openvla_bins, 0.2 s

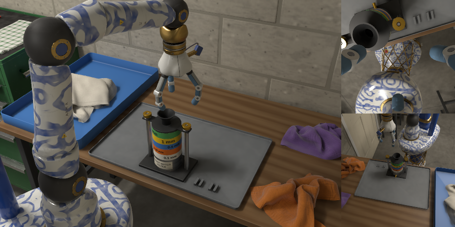R 16 -44 1092, 4 80 59, 24 57 -79, 88, tips 0 -52 147, 45 26 147, -45 26 147. Base. Camera 912, -3 -81 -58

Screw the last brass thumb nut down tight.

123 124 120 128 128 128 161 128 128 128 128 128 128 128 128 128 128 128 128
